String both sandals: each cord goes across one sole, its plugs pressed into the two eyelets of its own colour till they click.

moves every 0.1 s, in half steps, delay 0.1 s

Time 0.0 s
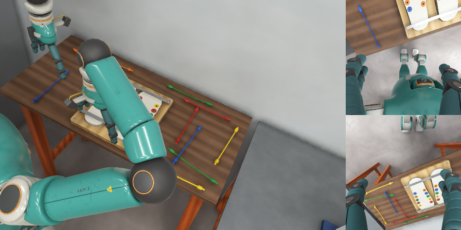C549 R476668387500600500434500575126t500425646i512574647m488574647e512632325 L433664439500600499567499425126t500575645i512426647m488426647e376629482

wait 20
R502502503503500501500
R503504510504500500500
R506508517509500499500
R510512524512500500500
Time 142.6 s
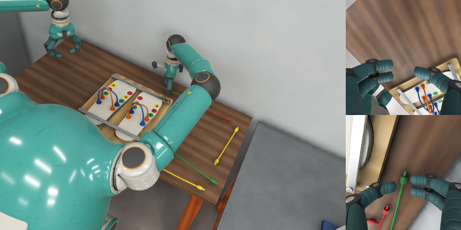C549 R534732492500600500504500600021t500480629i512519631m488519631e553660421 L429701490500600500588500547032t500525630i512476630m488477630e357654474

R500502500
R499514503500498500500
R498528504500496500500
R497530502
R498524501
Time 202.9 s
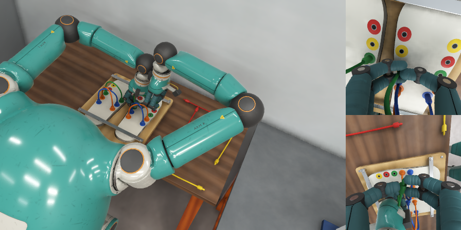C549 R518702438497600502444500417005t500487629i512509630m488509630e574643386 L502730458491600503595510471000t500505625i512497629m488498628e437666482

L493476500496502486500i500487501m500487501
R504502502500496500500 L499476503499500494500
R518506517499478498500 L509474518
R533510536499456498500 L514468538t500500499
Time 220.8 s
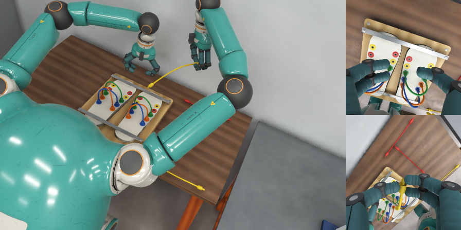C549 R548671462507600495525494403006t500486629i512509631m488509630e565636395 L500704480495600504599506486042t500530629i512471631m488471631e431653482

R389504532505558492500 L418506573511432503500
R392512530503556493500 L427504565510438501500
R398522529503552493500i500494497e437484547 L437504554507446500500
R412530525503544493500 L451502543507458500500
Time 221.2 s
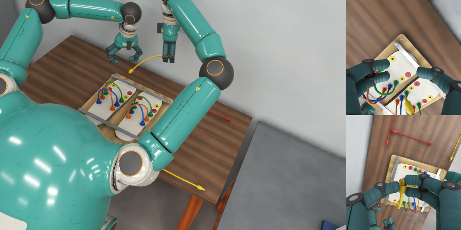C549 R523673469510599493482495402006t500486629i512509631m488509630e553632407 L483705495491599507593506535042t500530629i512471631m488471631e416652486

R431532518504536495500 L464502533505468501500
R453528514502526496500 L482500516503482501500
R468520510502516499500 L496500505
R484510505500508500500 L500500500
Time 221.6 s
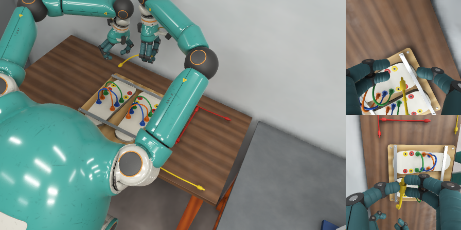C549 R509680473511599492458497409006t500486629i512509630m488509630e542631415 L476705501489599508584505554042t500530629i512471631m488471631e409652487

hold
hold
hold
hold
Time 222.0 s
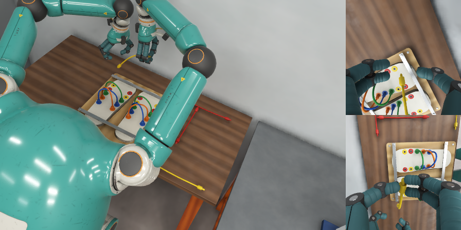C549 R508680473511599491457497410006t500486629i512509630m488509630e541632415 L476705501489599508584505553042t500530629i512471631m488471631e409652487

hold
R499498498
hold
hold
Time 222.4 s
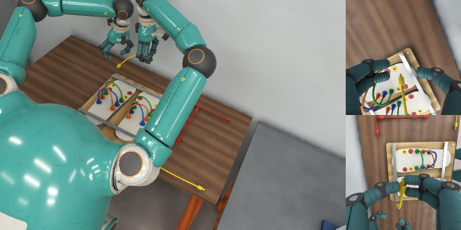C549 R508680473511599491457497410006t500486629i512509630m488509630e541632415 L476705501489599508584505553042t500530629i512471631m488471631e409652487

hold
hold
L507508491t500495500i500505500m500505500e505492497
L514514480500498500500e511498498
L517518474i500505500m500505500e516504500
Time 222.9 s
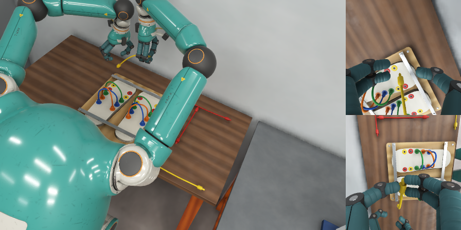C549 R508680473511599491457497410006t500486629i512509630m488509630e541631415 L477706500489599508584505554037t500528629i512473631m488473631e409651487

L517520474500498500500t500497500i500505500m500505500
L514520477i500505500m500505500
L510518482499498498500t500498500i500505500m500505500
L508514486t500497500i500505500m500505500
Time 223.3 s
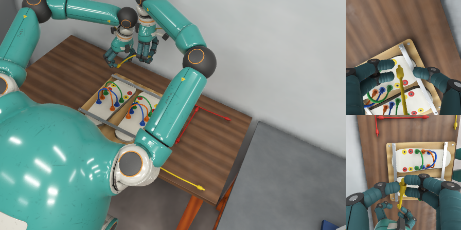C549 R508680472511599491457497410006t500486629i512509630m488509630e541632415 L481710494489599508584505555028t500524630i512479631m488479631e412652487

L505510490t500497500i500505500m500505500
Lt500496500i500505500m500505500
Lt500496500i500505500m500505500
L500500500t500496500i500505500m500505500
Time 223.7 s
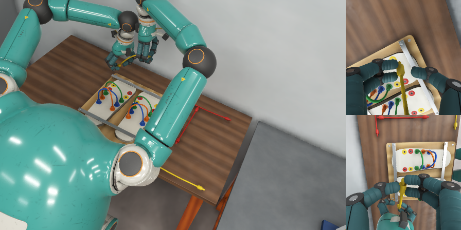C549 R508680472511599491457497410006t500486629i512509630m488509630e541631415 L482712493489599508583505555018t500520630i512485631m488484631e413653487

Lt500496500i500505500m500505500
Lt500496500i500505500m500505500
Lt500496500i500505500m500505500
Lt500495500i500506500m500505500
